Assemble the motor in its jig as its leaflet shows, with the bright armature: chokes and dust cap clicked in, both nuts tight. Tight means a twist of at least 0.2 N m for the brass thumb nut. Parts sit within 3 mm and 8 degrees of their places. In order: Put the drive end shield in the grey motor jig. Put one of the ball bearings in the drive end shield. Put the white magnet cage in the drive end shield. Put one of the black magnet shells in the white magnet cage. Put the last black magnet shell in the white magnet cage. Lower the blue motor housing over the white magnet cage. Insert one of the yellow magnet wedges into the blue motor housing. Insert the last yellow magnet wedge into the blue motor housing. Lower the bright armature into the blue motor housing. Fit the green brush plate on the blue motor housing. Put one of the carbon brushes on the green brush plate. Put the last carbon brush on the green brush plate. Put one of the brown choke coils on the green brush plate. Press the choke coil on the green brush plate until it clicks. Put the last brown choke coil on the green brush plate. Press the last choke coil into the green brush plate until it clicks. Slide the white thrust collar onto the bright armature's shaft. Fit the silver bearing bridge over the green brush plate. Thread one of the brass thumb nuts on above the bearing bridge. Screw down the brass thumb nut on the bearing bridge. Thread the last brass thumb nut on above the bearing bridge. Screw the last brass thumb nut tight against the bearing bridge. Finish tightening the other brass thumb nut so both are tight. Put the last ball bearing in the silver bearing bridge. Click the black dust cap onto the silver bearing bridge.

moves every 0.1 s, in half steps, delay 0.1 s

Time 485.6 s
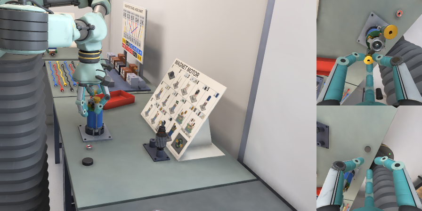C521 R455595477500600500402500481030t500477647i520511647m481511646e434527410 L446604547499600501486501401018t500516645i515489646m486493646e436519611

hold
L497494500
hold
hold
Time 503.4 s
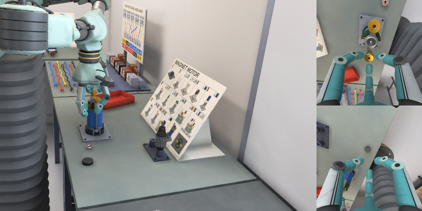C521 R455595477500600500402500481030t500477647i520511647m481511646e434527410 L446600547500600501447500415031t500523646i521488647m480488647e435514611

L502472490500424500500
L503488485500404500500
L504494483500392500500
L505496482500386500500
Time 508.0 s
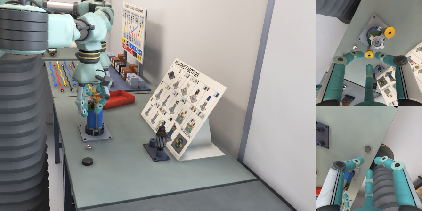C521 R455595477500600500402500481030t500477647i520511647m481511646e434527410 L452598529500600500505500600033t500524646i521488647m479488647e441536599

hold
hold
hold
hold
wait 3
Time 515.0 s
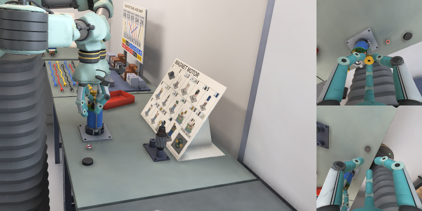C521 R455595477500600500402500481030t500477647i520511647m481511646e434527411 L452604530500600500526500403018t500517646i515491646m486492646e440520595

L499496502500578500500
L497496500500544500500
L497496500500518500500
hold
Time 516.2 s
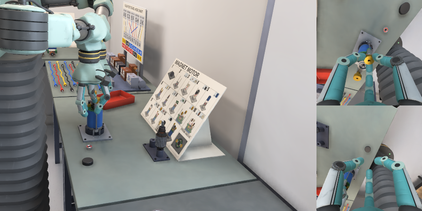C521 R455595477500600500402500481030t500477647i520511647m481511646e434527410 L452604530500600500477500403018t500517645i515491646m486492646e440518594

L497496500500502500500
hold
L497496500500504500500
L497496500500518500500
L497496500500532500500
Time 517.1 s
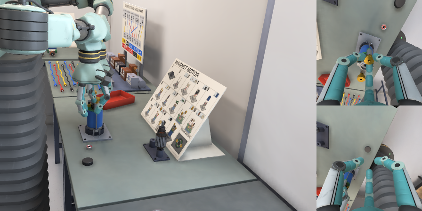C521 R455595477500600500402500481030t500477647i520511647m481511646e434527410 L452604530499600500463500407018t500517645i515491646m486492646e440517593

hold
L497496500500520500500
L497496500500534500500
L497496500500534500500
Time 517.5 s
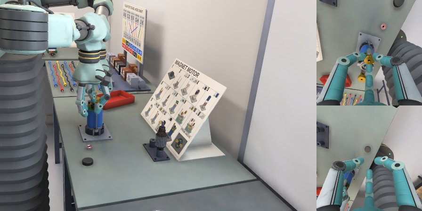C521 R455595477500600500402500481030t500477647i520511647m481511646e434527410 L452604530499600500458500409018t500517645i515491646m486492646e440517593

hold
hold
hold
hold
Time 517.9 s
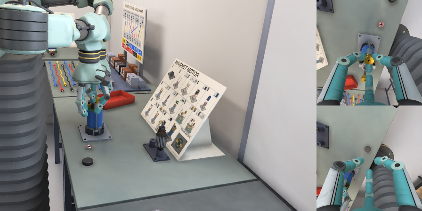C521 R455595477500600500402500481030t500477647i520511647m481511646e434527410 L452604530499600501448500415018t500517645i515491646m486492646e440517593

L497494500498520499500
L497496500498534499500
L499496502500534500500
hold
hold
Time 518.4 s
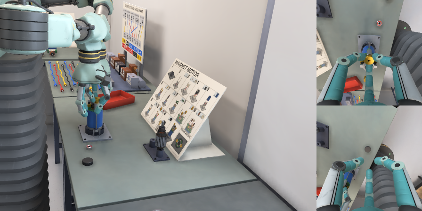C521 R455595477500600500402500481030t500477647i520511647m481511646e434527410 L452604530500600500438500422018t500517645i515491646m486492646e440516593

hold
hold
hold
L496494502498518499500
L496494502498532499500
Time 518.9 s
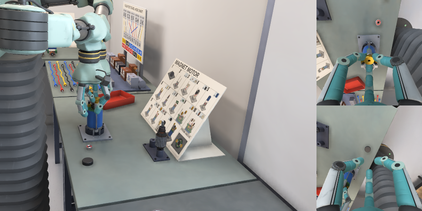C521 R455595477500600500402500481030t500477647i520511647m481511646e434527410 L452604530499600501435500424018t500517646i515491646m486492646e440516592

L497496500500532500500
L497496500
hold
hold
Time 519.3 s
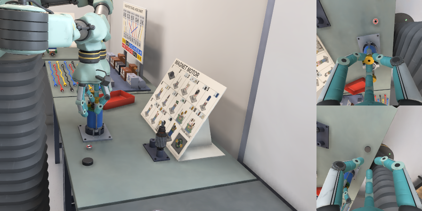C521 R455595477500600500402500481030t500477647i520511647m481511646e434527410 L452604530499600501424500435018t500517645i515491646m486492646e440516592

hold
L497496500498518499500
L497496500498532499500
L497494500500532500500
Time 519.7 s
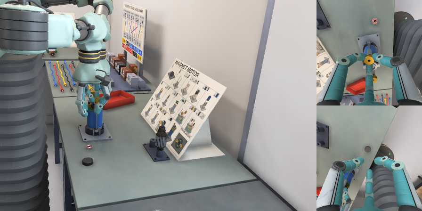C521 R455595477500600500402500481030t500477647i520511647m481511646e434527410 L452604530500600500422500438018t500517645i515491646m486492646e440516592

hold
L497496500500510500500
hold
hold
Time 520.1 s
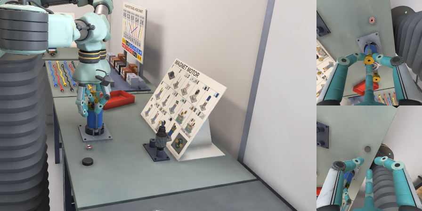C521 R455595477500600500402500481030t500477647i520511647m481511646e434527410 L452604530499600501415500447018t500517646i515491646m486492646e440515592

hold
L497496500500518500500
L497496500500534500500
L497494500500534500500
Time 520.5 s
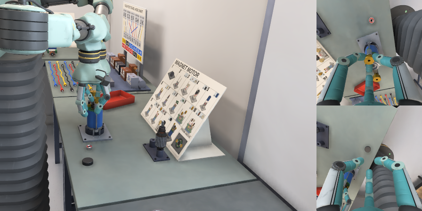C521 R455595477500600500402500481030t500477647i520511647m481511646e434527410 L452604530499600501412500453018t500517646i515491646m486492646e440515592

hold
hold
hold
hold
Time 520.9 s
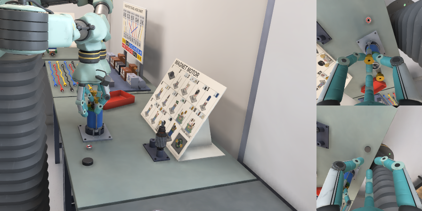C521 R455595477500600500402500481030t500477647i520511647m481511646e434527410 L452604530499600501408500461018t500517646i514491646m486492646e440515592

L497496500500514500500
L497496500500524500500
L497496500500522500500i472525474m534511476
hold
hold
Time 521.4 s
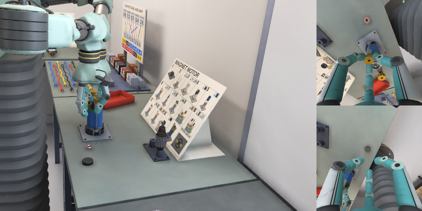C521 R455595477500600500402500481030t500477647i520511647m481511646e434527410 L452604530499600501405500469018t500517646i514491646m486492646e440514591

L497496500498504499500
hold
hold
L497496500500502500500
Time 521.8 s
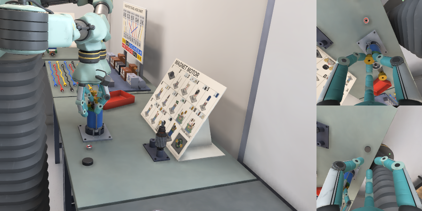C521 R455595477500600500402500481030t500477647i520511647m481511646e434527410 L452604530500600500404500471018t500517646i514491646m486492646e440514592

hold
hold
L497494500500514500500
L497494500500526500500
L497496500500526500500
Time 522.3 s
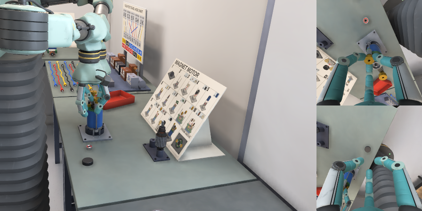C521 R455595477500600500402500481030t500477647i520511647m481511646e434527410 L452604530499600501403500476018t500517646i514491646m486492646e440514591

hold
hold
hold
hold
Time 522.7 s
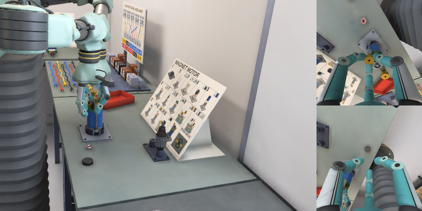C521 R455595477500600500402500481030t500477647i520511647m481511646e434527410 L452604530499600501401500483018t500517646i514491646m486492646e440514591

L496496502500516500500
L496496502500528500500
L497496500500526500500
Li473527474m535509477
L496494502498508499500
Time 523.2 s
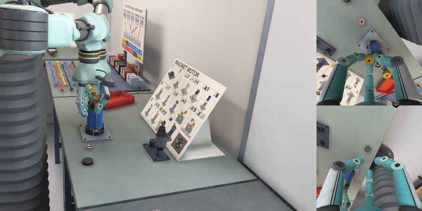C521 R455595477500600500402500481030t500477647i520511647m481511646e434527410 L452604530499600501400499493018t500517646i514490646m485493646e440514591

hold
hold
L497496500
Lt500487494i484514489m518507490
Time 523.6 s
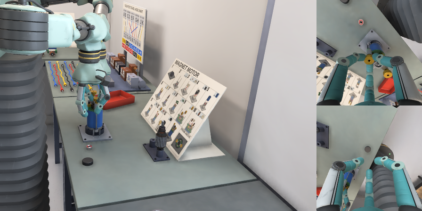C521 R455595477500600500402500481030t500477647i520511647m481511646e434527410 L452604530500600500400500495018t500517646i514490646m485493646e440513591

Lt500499500i499500500m501500500
Lt500501500i501500500m499499500
Lt500503500i503500500m499498500
Lt500503499i504500499m499498499
hold
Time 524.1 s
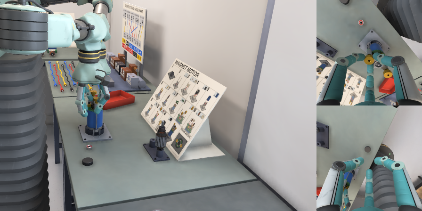C521 R455595477500600500402500481030t500477647i520511647m481511646e434527410 L452604529500600500400500496024t500520646i516488646m481492647e440513591

Lt500501500i502499500m500498500
Lm500499500
Lt500501501i502500501m499498501
Lm499498500
Lt500502500i502501500
Lt500501500m499499500
Li501500500
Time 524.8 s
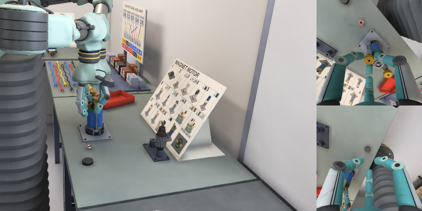C521 R455595477500600500402500481030t500477647i520511647m481511646e434527411 L452604530500600500400500496030t500523646i520488646m480489646e440513591

hold
R498498503 L496494502
R495506514 L496484502
R492520529 L498468503
R488542552 L496452512
R484564572 L493442527
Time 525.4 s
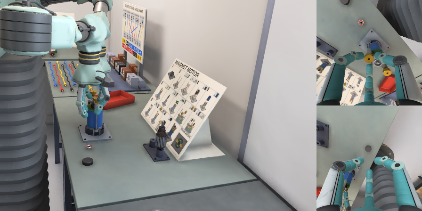C521 R455597479500600500402500481030t500477647i520511647m481511646e436528412 L452601530500600500400500496030t500523646i520488646m480489646e439512592

R481580587 L487452557
R479588593 L482470585
R479592593 L477486613
R480594588 L474494628
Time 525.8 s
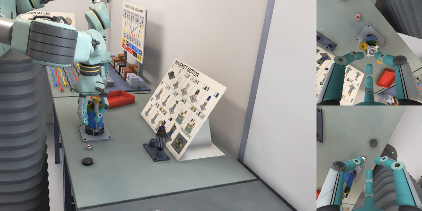C521 R452612495500600500402500481030t500477647i520511647m481511646e447538427 L450594541500600500400500496030t500523646i520488646m480489646e435506604

R482596578 L472496634
R485596563 L471498636
R488582541 L472498637
R492560521 L472498637
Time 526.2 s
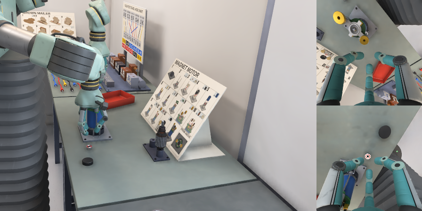C521 R450626505500600500402500481030t500477647i520511647m481511646e452547436 L447594561500600500400500496030t500523646i520488646m480489646e429504619

R494532508 L473498633
R496514502 L473498623
L477498599
L482498571
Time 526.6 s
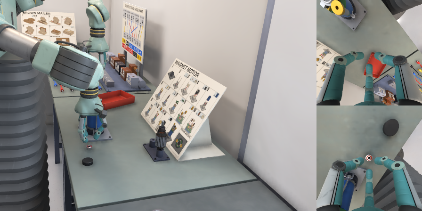C521 R450632507500600500402500481030t500477647i520511647m481511646e452553439 L443594582500600499400500496030t500523646i520488646m480489646e417504637

L490498539
hold
hold
hold
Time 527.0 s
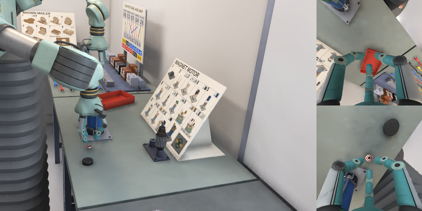C521 R450632507500600500402500481030t500477647i520511647m481511646e452553439 L441594589500600500400500496030t500523646i520488646m480489646e411504644

hold
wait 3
L500498497
hold
hold
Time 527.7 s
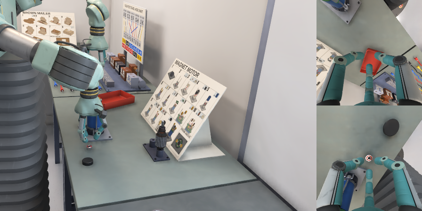C521 R450632507500600500402500481030t500477647i520511647m481511646e452553439 L442594589500600500400500496030t500523646i520488646m480489646e411504644

hold
hold
R498508499
R500520500
R500534500
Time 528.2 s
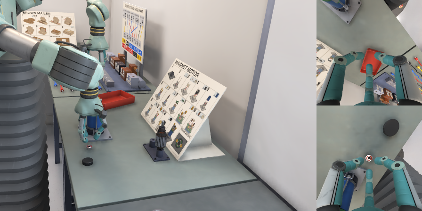C521 R450633507500600500402500481030t500477647i520511647m481511646e452554439 L442594589500600500400500496030t500523646i520488646m480489646e411504644

R498540499
R498536499
R498530499
hold
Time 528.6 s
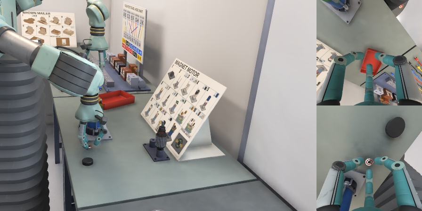C521 R450638507500600500402500481030t500477647i520511647m481511646e451557440 L442594589500600500400500496030t500523646i520488646m480489646e411504644

hold
hold
Rt500504500i496498500m503498500
Rt500505500i495498500m504498500
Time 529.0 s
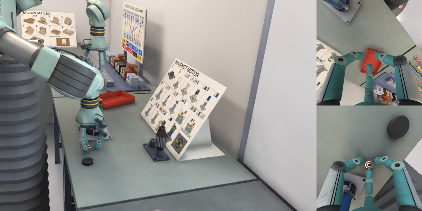C521 R450640507500600500402500481030t500477647i520511647m481511646e451559440 L442594589500600500400500496030t500523646i520488646m480489646e411504644

Rt500505500i495497500m504498500
Rt500505500i495497500m504498500
Rt500505500i495497500m504498500
Rt500501499i498499499m501499499
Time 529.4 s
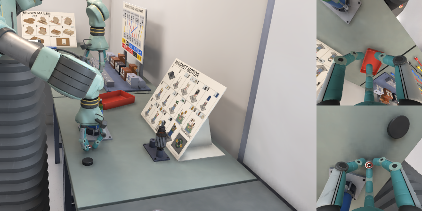C521 R450640507500600500402500481019t500483647i515509647m484509647e451559440 L442594589500600500400500496030t500523646i520488646m480489646e411504644

Rt500504497i494496496m505497497
hold
hold
R497494500
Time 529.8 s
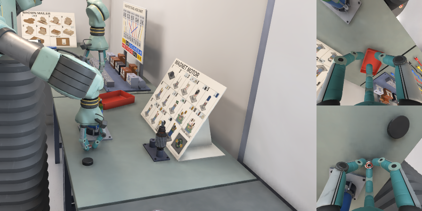C521 R450640507500600500402500481018t500483646i514508647m485509646e451559440 L442594589500600500400500496030t500523646i520488646m480489646e411504644

R497490500i495497498
R497484500m505497498
R498478499
R498478499
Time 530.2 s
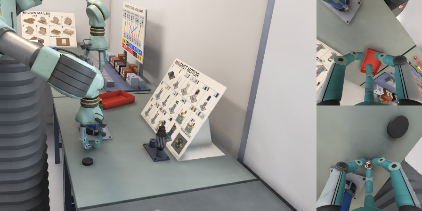C521 R450640507500600500402500481018t500483646i515508647m485509646e451558440 L442594589500600500400500496030t500523646i520488646m480489646e411504644

R498480499
R498486499
hold
hold
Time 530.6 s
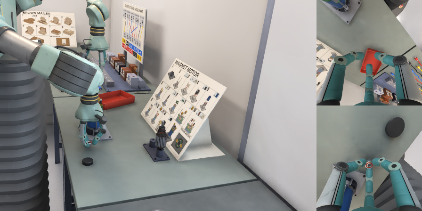C521 R450637507500600500402500481018t500483646i515508647m485509646e451556440 L442594589500600500400500496030t500523646i520488646m480489646e411504644

hold
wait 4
Rt500504499i494498497
hold
hold
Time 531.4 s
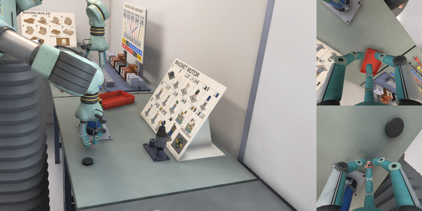C521 R450636507500600500402500481018t500483646i515508647m485509646e452556440 L442594589500600500400500496030t500523646i520488646m480489646e411504644

R498484499
R498468499t500503499i496498498m503497498
R498436499
R498408499
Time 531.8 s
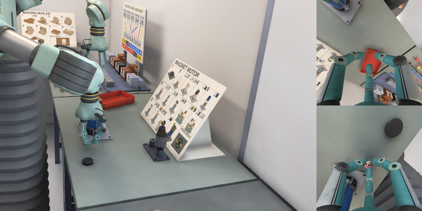C521 R450635507500600500402500481018t500483647i514509646m485509646e452555439 L442594589500600500400500496030t500523646i520488646m480489646e411504644

R498382499m504498498e510424497
R497370500e510412497
R497364508
R496368519499498502500
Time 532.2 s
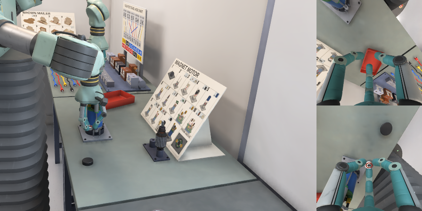C521 R450618507501600500402501481018t500483647i514509646m485509646e453544438 L442594589500600500400500496030t500523646i520488646m480489646e411504644

R497384547499494502500
R493406576499488502500i496497498
R492438605500486500500
R494468620500484500500i496498499
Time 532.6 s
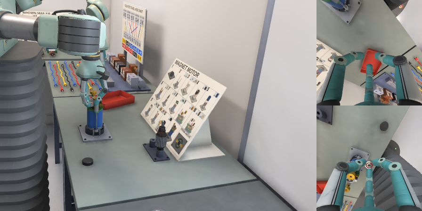C521 R450598515500600500403500477018t500483647i514508646m485509646e457530448 L442594588500600500400500496030t500523646i520488646m480489646e411504644

R494500620500484500500
R493524607500486500500
R493538576500490500500
R494540547
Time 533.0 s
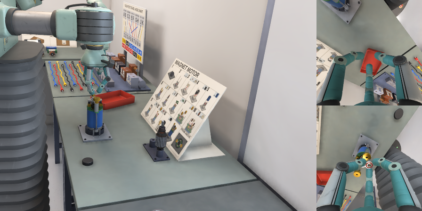C521 R449597532500600500405500470018t500483647i515509647m485509646e460530463 L442594589500600500400500496030t500523646i520488646m480489646e411504644

R497526522501496498500
hold
hold
hold
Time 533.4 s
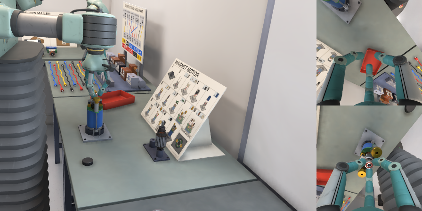C521 R449602538500600499406500467018t500483647i515509647m485509646e461534470 L442594589500600500400500496030t500523646i520488646m480489646e411504644

hold
R498500499
R497502500502502501500
R497506500
R496508499
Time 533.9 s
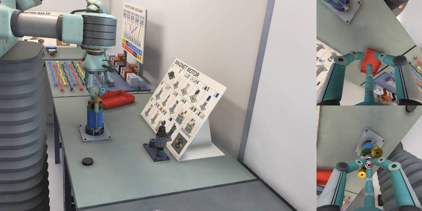C521 R449603538500600500406500467018t500483647i515509647m485509646e461534470 L442594589500600500400500496030t500523646i520488646m480489646e411504644

R497508498
R497506498
R498504499
R498502499
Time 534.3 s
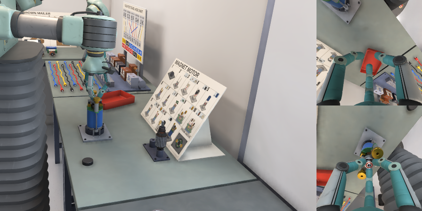C521 R449604538500600500405500467018t500483647i515509647m485509646e461536470 L442594589500600500400500496030t500523646i520488646m480489646e411504644

hold
R497500498
hold
hold
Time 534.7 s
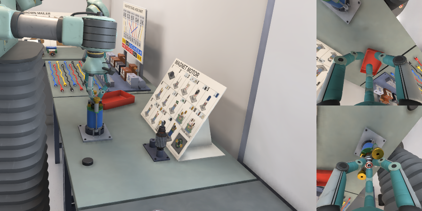C521 R449605538500600500405500467018t500483647i515509647m485509646e461536470 L442594589500600500400500496030t500523646i520488646m480489646e411504644

hold
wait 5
Rt500502499i498498499m502499499
Rt500501500i499500500m501500500
Rt500498500i501501500m499501500
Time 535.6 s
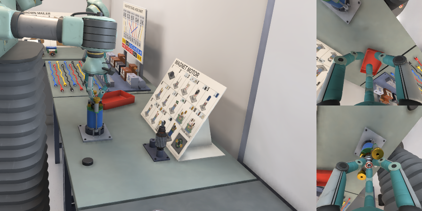C521 R449605538500600500405500467019t500483647i515508647m485509646e461536470 L442594589500600500400500496030t500523646i520488646m480489646e411504644

Rt500497500i503502500m497501500
Rt500497500m497501500
Rt500498500i503502500m498501500
hold
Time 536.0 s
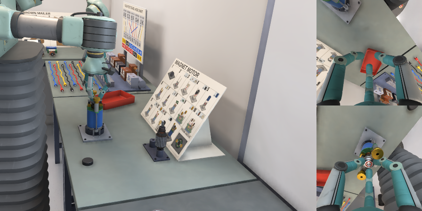C521 R449605538500600500405500467025t500480647i517510647m482510646e461536470 L442594589500600500400500496030t500523646i520488646m480489646e411504644

hold
hold
hold
R497484498i499499500
R498468496
